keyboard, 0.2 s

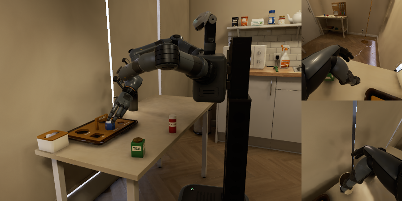R -226 283 1726, -57 82 -9, -16 0 99, 96, tips 17 -13 122, 29 106 123, 6 107 124, -13 40 66. L -198 345 1120, -57 82 -8, -15 -1 99, 66, tips 16 -5 123, 27 -88 125, 6 -88 124, -13 -40 67. Base. Camera 1269, -1 24 97, 100 3 0

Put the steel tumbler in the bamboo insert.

R> a1 f32 s1 L> s1
